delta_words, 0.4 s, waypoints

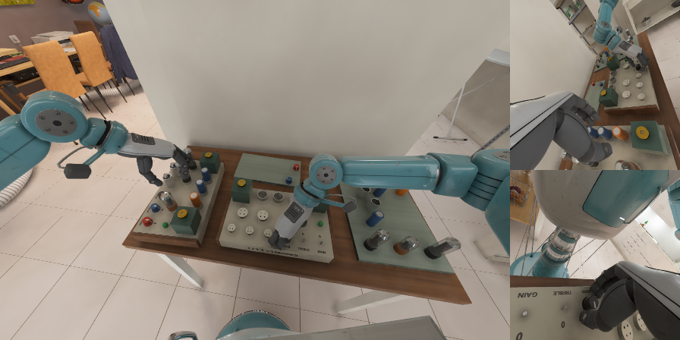R 91 483 198, 4 100 5, -78 6 -63, 37, tips 15 21 124, 21 74 125, 4 72 125. L -216 336 293, -1 100 0, -85 0 -53, 45, tips 15 -17 124, 21 -77 125, 4 -77 125. Base. Head -6 47. Camera 551, 0 73 69, 100 0 0

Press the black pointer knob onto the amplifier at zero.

R up 4 open 1t500501501i500501501m500501500 L right 0 open 1t500500500
